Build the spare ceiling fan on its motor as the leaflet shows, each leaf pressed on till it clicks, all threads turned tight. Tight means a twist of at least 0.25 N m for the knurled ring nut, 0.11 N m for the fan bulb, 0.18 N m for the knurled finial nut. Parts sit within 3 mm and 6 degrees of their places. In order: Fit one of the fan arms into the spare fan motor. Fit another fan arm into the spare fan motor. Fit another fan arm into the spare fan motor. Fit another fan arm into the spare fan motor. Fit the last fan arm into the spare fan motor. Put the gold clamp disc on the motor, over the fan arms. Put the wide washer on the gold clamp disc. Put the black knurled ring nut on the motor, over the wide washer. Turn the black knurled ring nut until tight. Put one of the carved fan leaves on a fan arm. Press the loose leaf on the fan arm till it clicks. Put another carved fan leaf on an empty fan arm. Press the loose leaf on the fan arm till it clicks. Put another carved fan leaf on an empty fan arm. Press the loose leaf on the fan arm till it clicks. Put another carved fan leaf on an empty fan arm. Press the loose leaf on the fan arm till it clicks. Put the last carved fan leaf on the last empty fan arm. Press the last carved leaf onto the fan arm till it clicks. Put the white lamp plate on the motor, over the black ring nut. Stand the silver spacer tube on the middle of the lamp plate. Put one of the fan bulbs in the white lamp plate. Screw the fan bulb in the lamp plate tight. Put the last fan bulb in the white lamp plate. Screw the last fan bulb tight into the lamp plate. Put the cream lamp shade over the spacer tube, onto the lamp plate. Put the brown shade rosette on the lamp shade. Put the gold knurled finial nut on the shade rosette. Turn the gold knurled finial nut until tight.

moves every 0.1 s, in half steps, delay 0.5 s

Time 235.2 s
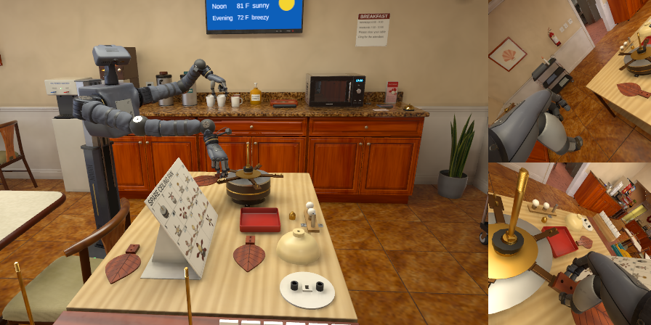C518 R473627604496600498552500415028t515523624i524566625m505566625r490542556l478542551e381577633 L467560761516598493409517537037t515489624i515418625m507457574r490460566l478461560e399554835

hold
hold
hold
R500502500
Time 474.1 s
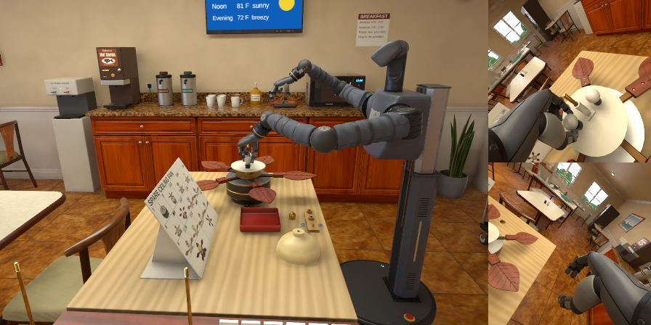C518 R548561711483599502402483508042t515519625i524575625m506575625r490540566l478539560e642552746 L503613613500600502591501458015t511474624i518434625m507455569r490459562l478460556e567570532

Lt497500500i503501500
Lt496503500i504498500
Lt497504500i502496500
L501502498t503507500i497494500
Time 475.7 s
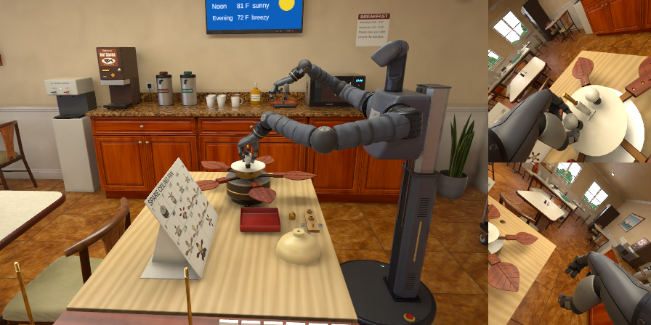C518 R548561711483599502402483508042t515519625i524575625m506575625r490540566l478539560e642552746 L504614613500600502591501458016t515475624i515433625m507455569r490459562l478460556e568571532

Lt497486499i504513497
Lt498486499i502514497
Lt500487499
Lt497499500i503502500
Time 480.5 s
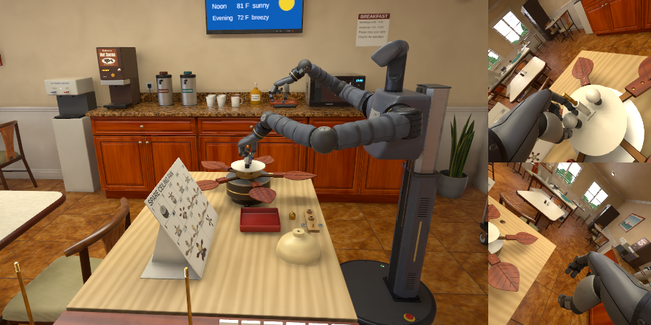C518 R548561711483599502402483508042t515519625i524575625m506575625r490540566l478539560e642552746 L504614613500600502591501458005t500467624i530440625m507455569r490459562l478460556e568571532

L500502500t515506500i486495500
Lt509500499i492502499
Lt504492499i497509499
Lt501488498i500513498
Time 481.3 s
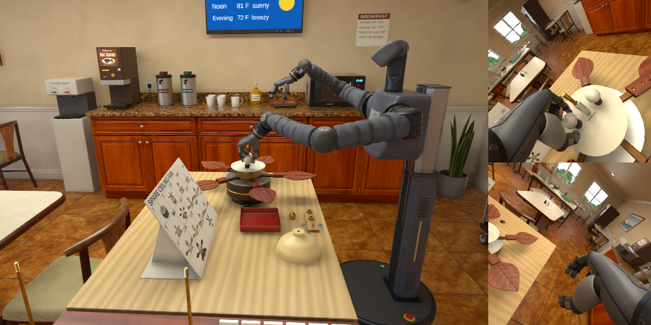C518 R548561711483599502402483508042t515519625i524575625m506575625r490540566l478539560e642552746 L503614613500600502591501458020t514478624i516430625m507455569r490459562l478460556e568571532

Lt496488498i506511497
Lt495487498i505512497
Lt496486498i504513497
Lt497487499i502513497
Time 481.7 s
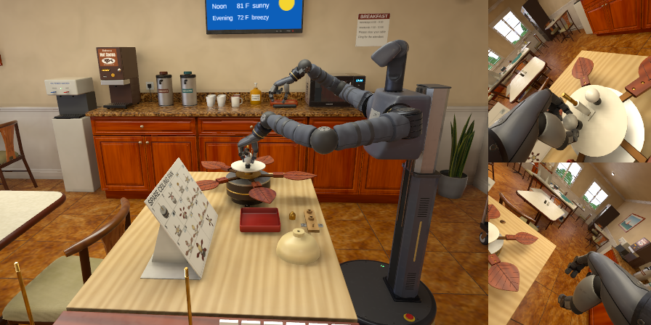C518 R548561711483599502402483508042t515519625i524575625m506575625r490540566l478539560e642552746 L503614613500600502591501458015t513475624i516434625m507455569r490459562l478460556e568571532

Lt499487499i500513497
Lt496498500i503503500
Lt496501500i504500500
Lt496503500i504498500
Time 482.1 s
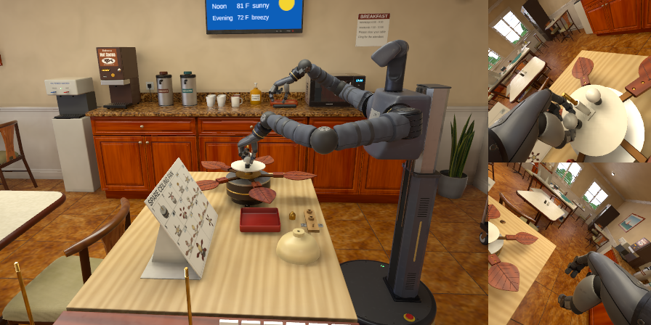C518 R548561711483599502402483508042t515519625i524575625m506575625r490540566l478539560e642552746 L503614613500600502591501458011t506471624i524436625m507455569r490459562l478460556e568571532

Lt499504500i500496500
Lt506508500i494493500
Lt514509500i487492500
Lt516507500i485493500
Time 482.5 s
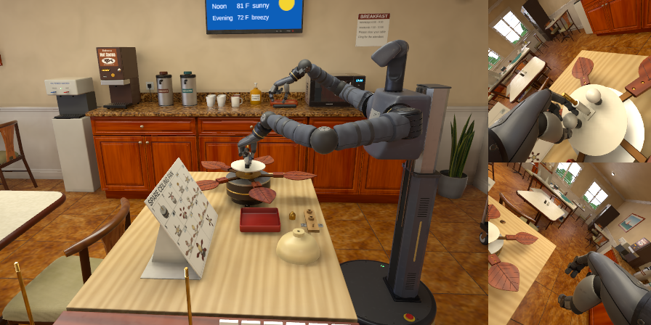C518 R548561711483599502402483508042t515519625i524575625m506575625r490540566l478539560e642552746 L504614613500600502591501458006t498468624i531439625m507455569r490459562l478460556e568571532

Lt512502500i489499500
Lt506495499i495506499
Lt502489498i499512498
Lt501488498i501513498
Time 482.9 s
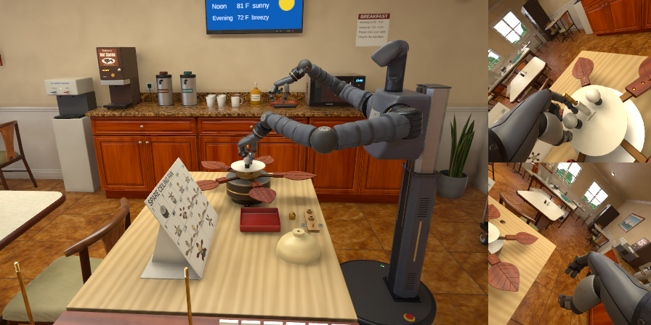C518 R548561711483599502402483508042t515519625i524575625m506575625r490540566l478539560e642552746 L503614613500600502591501458015t500474624i529433625m507455569r490459562l478460556e568571532

Lt498490498
Lt497490498i503511497
Lt496489498i504511497
Lt495488498i505511497
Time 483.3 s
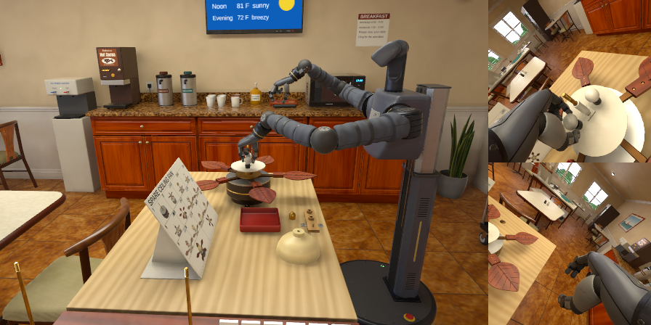C518 R548561711483599502402483508042t515519625i524575625m506575625r490540566l478539560e642552746 L503614613500600502591501458018t515476624i515432625m507455569r490459562l478460556e568571532

Lt495487498i505512497
Lt496486499i505513497
Lt497486499i503514497
Lt499486499i501514497
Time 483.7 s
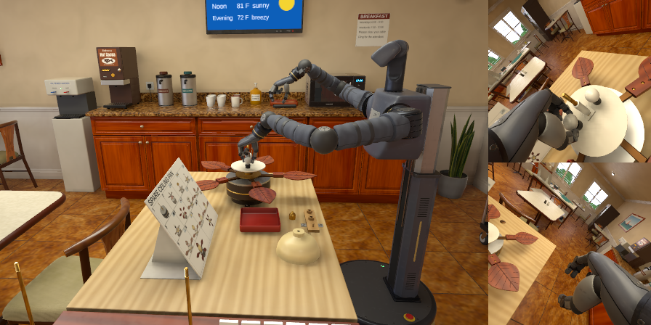C518 R548561711483599502402483508042t515519625i524575625m506575625r490540566l478539560e642552746 L503614613500600502591501458015t513475624i517434625m507455569r490459562l478460556e568571532

hold
Lt496500500i503501500
Lt495503500i504498500
L500500500t497504500i503497500
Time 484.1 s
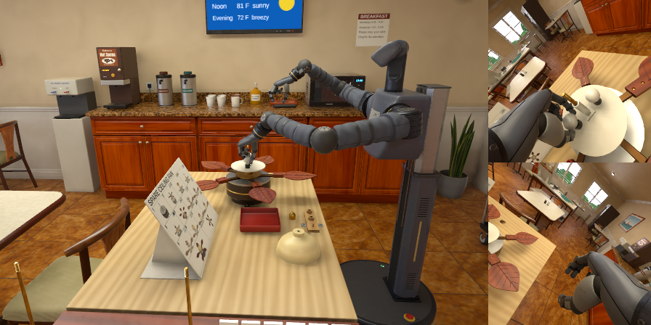C518 R548561711483599502402483508042t515519625i524575625m506575625r490540566l478539560e642552746 L503614613500600502591501458010t504471624i526436626m507455569r490459562l478460556e568571532

Lt503506500i497494500
Lt511508500i489492500
Lt516508500i485493500
Lt514504499i487497499
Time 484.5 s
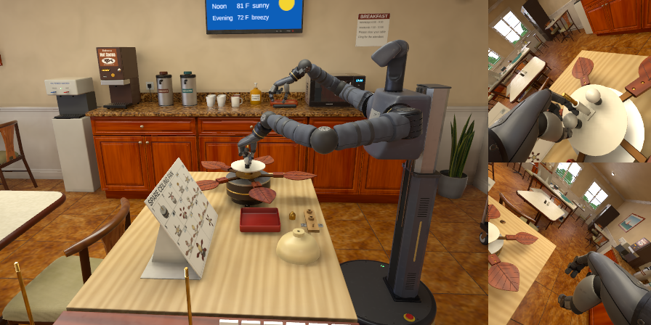C518 R548561711483599502402483508042t515519625i524575625m506575625r490540566l478539560e642552746 L504614613500600502591501458006t498468624i531439626m507455569r490459562l478460556e568571532

Lt508498499i493503499
Lt503491498i498510498
Lt501488498i500513498
Lt498490498i501511498
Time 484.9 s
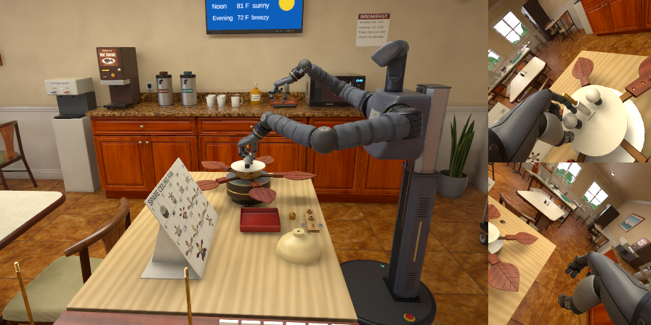C518 R548561711483599502402483508042t515519625i524575625m506575625r490540566l478539560e642552746 L503614613500600502591501458018t504476625i525431626m507455569r490459562l478460556e568571532

Li503511498
Lt497490498i504511497
Lt496489498i505511497
Lt496488498i505512497
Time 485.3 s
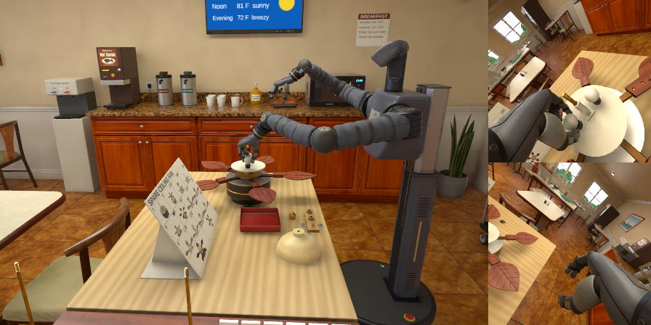C518 R548561711483599502402483508042t515519625i524575625m506575625r490540566l478539560e642552746 L503614613500600502591501458016t515475624i515433625m507455569r490459562l478460556e568571532

Lt496487499i505512497
Lt496486499i503513497
Lt498486499i502513497
Lt500487499i500513497
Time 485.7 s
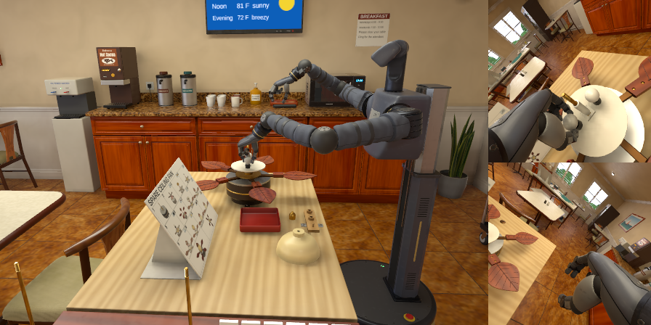C518 R548561711483599502402483508042t515519625i524575625m506575625r490540566l478539560e642552746 L503614613500600502591501458015t512475624i518434625m507455569r490459562l478460556e568571532

Lt496499500i503503500
Lt496502500i504499500
Lt496503500i503497500
Lt500505500i499495500
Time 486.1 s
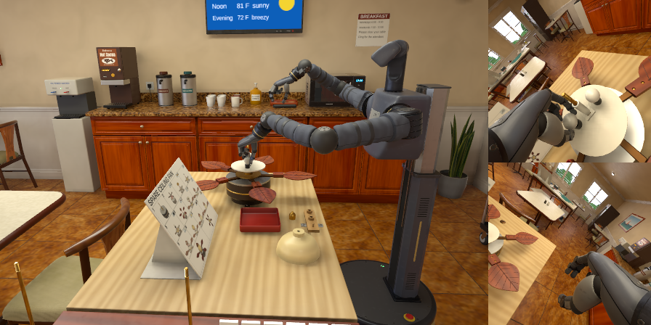C518 R548561711483599502402483508042t515519625i524575625m506575625r490540566l478539560e642552746 L504614613500600502591501458009t503470624i527437625m507455569r490459562l478460556e568571532

L501502498t508508500i492492500
Lt515509500i486492500
Lt516507500i485495500
Lt510501499i490501499
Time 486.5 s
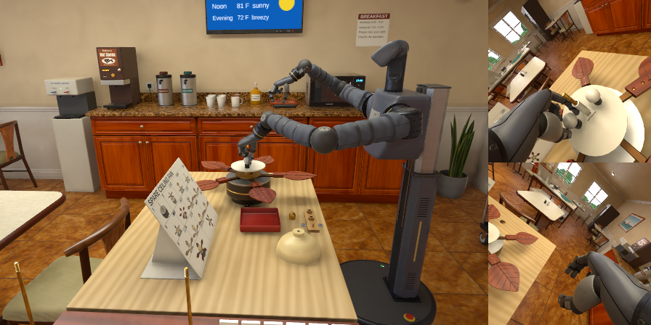C518 R548561711483599502402483508042t515519625i524575625m506575625r490540566l478539560e642552746 L503614613500600502591501458007t497469624i533439625m507455569r490459562l478460556e568571532

Lt505493499i496508499
Lt502488498i500512498
Lt499488498i502512498
Lt498490498
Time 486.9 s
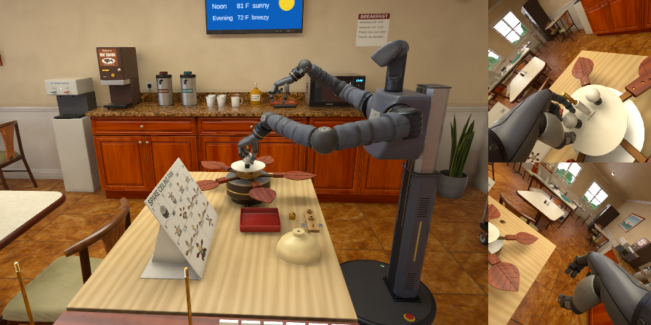C518 R548561711483599502402483508042t515519625i524575625m506575625r490540566l478539560e642552746 L504614613500600502591501458021t508478625i522429626m507455569r490459562l478460556e568571532

Lt497490498i503511497
Lt496490498i504511497
Lt496489498i505512497
Lt496488498i505512497
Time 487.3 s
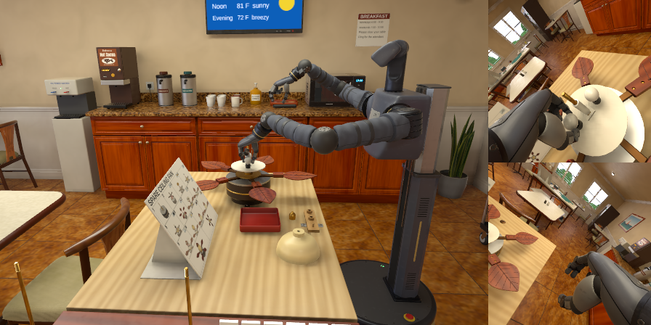C518 R548561711483599502402483508042t515519625i524575625m506575625r490540566l478539560e642552746 L504614613500600502591501458016t515475624i515433625m507455569r490459562l478460556e568571532

Lt496487499i504513497
Lt497487499i503513497
Lt499487499i501513497
Lt496498500i503503500
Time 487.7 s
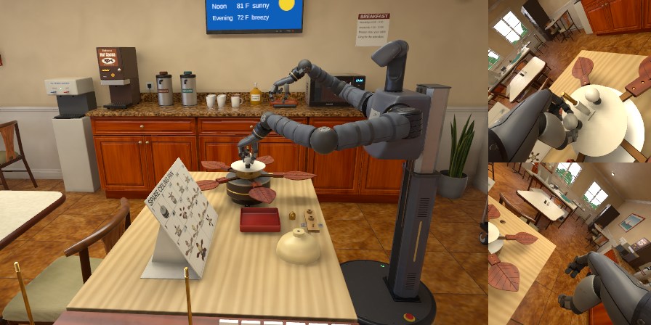C518 R548561711483599502402483508042t515519625i524575625m506575625r490540566l478539560e642552746 L503614613500600502591501458014t510474624i519434625m507455569r490459562l478460556e568571532

Lt496501500i504500500
Lt495503500i504498500
Lt498504500i501497500
Lt505507500i495493500
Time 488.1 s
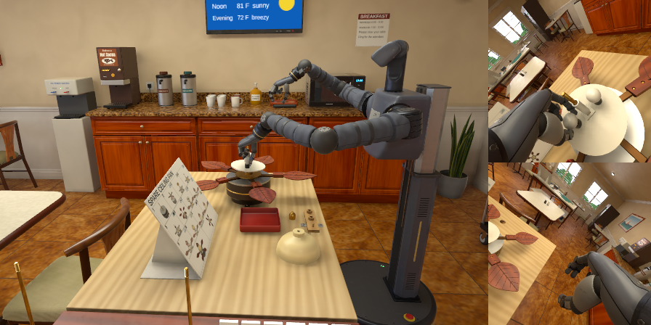C518 R548561711483599502402483508042t515519625i524575625m506575625r490540566l478539560e642552746 L504614613500600502591501458007t502469624i528439625m507455569r490459562l478460556e568571532

Lt513508500i488492500
Lt516507500i484493500
Lt513503500i488498500
Lt507497499i494505499
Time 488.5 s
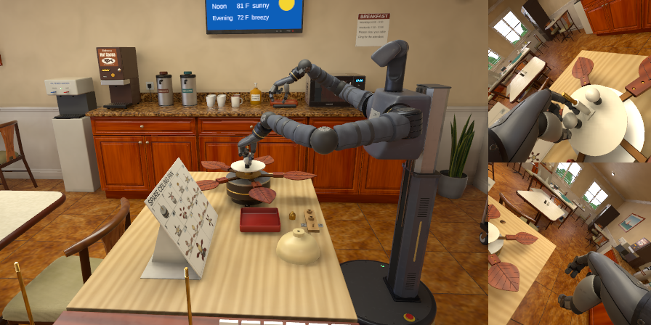C518 R548561711483599502402483508042t515519625i524575625m506575625r490540566l478539560e642552746 L504614613500600502591501458009t496470624i533438625m507455569r490459562l478460556e568571532

Lt503490498i499511498
Lt501487498i501513498
Lt498490498
Lt497490498i502511497
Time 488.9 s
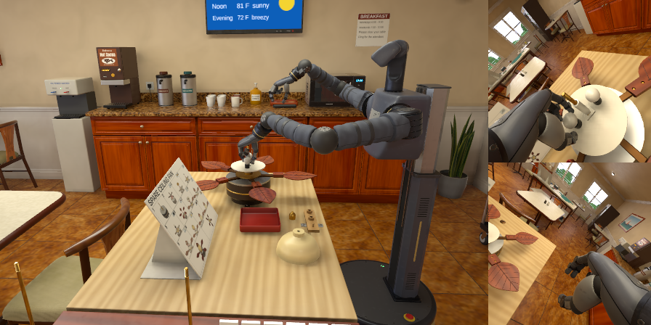C518 R548561711483599502402483508042t515519625i524575625m506575625r490540566l478539560e642552746 L504614613500600502591501458022t511478624i519429626m507455569r490459562l478460556e568571532

Lt496490498i504511497
Lt495489498i505512497
Lt495488498i505512497
Lt496487498i505513497
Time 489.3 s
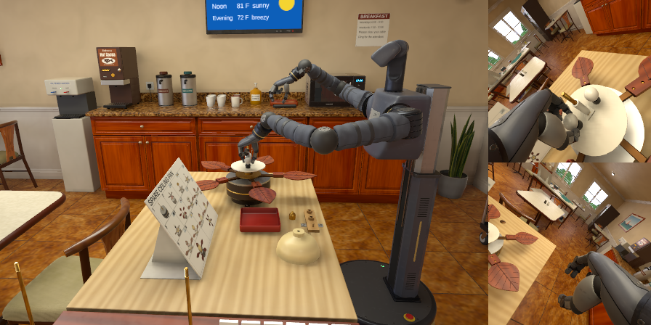C518 R548561711483599502402483508042t515519625i524575625m506575625r490540566l478539560e642552746 L504614613500600502591501458015t515475624i515433625m507455569r490459562l478460556e568571532

Lt497486499i504513497
Lt498486499i502513497
Lt500487499i499513497
Lt496499500i503502500
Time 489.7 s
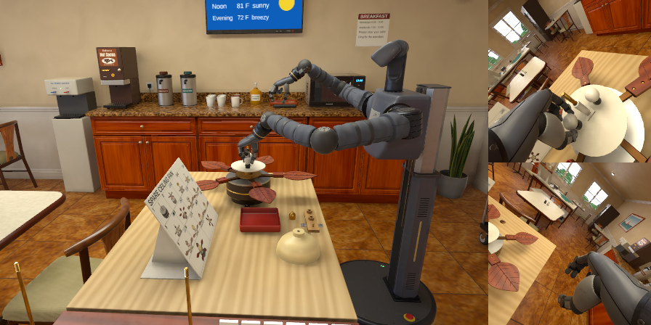C518 R548561711483599502402483508042t515519625i524575625m506575625r490540566l478539560e642552746 L504614613500600502591501458014t509474624i520434625m507455569r490459562l478460556e568571532

Lt495503500i504499500
Lt496504500i503497500
L500500500t502506500i498494500
Lt510508500i491492500
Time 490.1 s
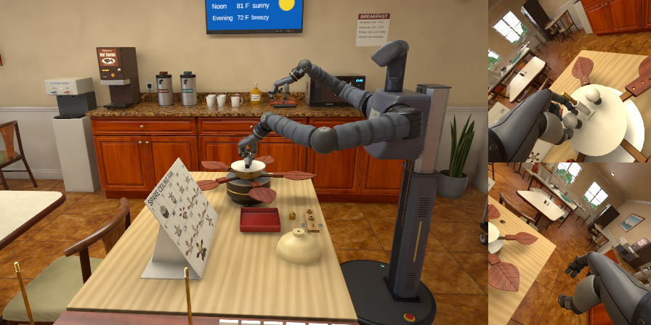C518 R548561711483599502402483508042t515519625i524575625m506575625r490540566l478539560e642552746 L504614613500600502591501458006t501468624i530439625m507455569r490459562l478460556e568571532

Lt516509500i485492500
Lt514506500i485495500
Lt509500499i491502499
Lt504492499i497509499
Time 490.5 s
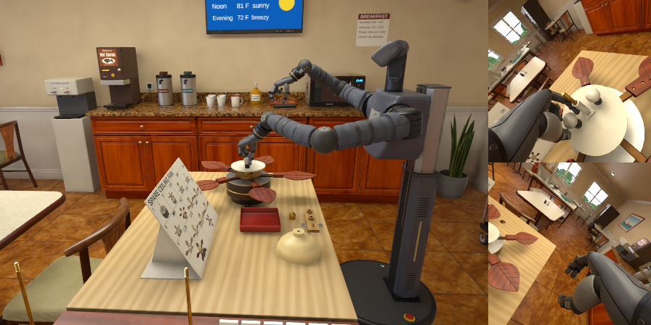C518 R548561711483599502402483508042t515519625i524575625m506575625r490540566l478539560e642552746 L504614613500600502591501458009t496470624i534438625m507455569r490459562l478460556e568571532

Lt502488498i501513498
Lt499489498i502512497
Lt498490498i502511497
Lt497490498i503511497
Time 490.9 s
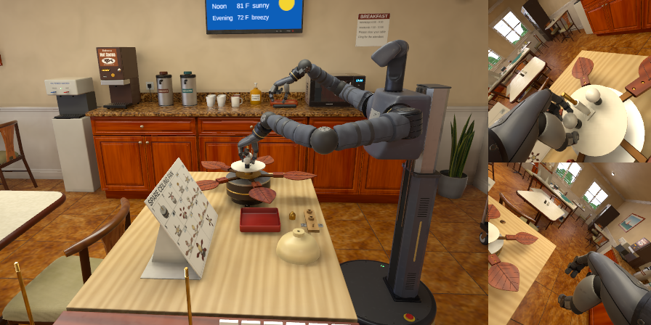C518 R548561711483599502402483508042t515519625i524575625m506575625r490540566l478539560e642552746 L503614613500600502591501458022t513479624i517428626m507455569r490459562l478460556e568571532

Lt496489498i504511497
Lt495488498i505511497
Lt496487498i505512497
Lt496486498i504513497
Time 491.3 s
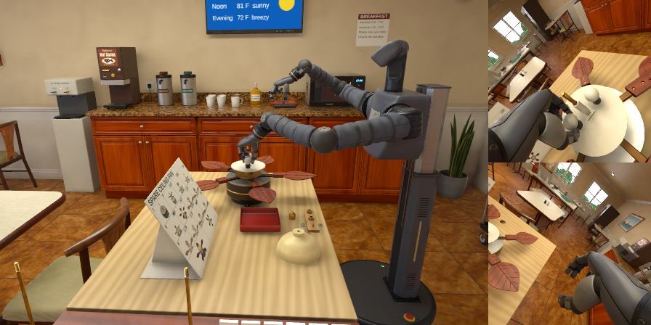C518 R548561711483599502402483508042t515519625i524575625m506575625r490540566l478539560e642552746 L503614613500600502591501458015t514475624i516434625m507455569r490459562l478460556e568571532

Lt498486499i502514497
Lt499487499i500513497
Lt496498500i503503500
Lt496501500i504500500
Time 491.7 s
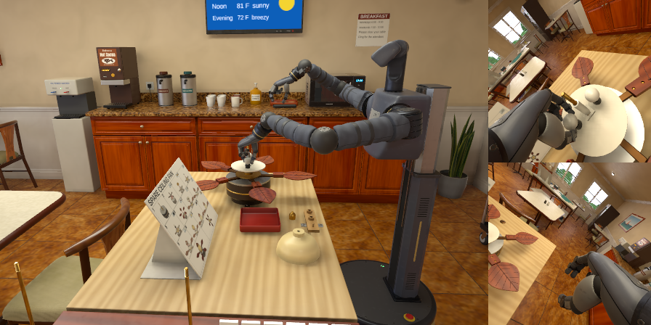C518 R548561711483599502402483508042t515519625i524575625m506575625r490540566l478539560e642552746 L504614613500600502591501458013t508473624i522434625m507455569r490459562l478460556e568571532

Lt496503500i504498500
Lt499505500i500496500
Lt506508500i494493500
Lt514509500i487492500
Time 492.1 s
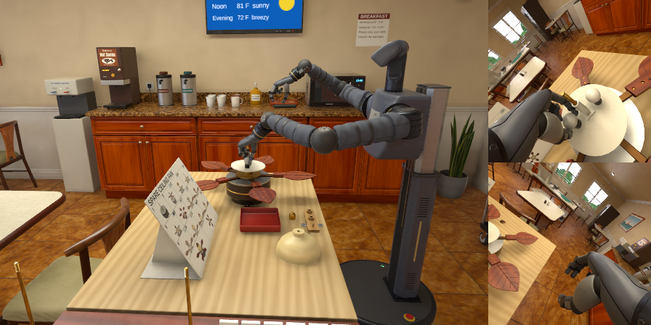C518 R548561711483599502402483508042t515519625i524575625m506575625r490540566l478539560e642552746 L504614613500600502591501458005t500468624i530440625m507455569r490459562l478460556e568571532

Lt516507500i484493500
Lt512502500i489499500
Lt506495499i495506499
Lt502489498i500512498
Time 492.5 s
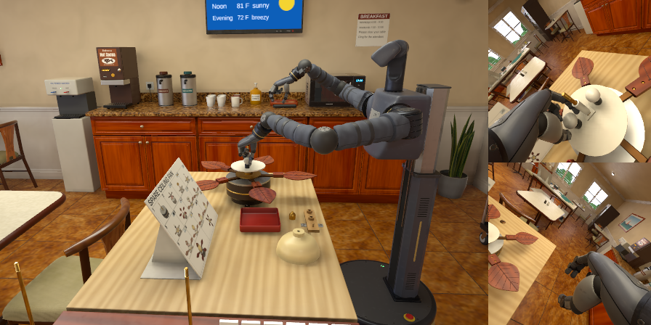C518 R548561711483599502402483508042t515519625i524575625m506575625r490540566l478539560e642552746 L503614613500600502591501458011t497472624i532436625m507455569r490459562l478460556e568571532

Lt501487498i501513497
Lt498490498
Lt497490498i502511497
L500500500t497490498i503511497
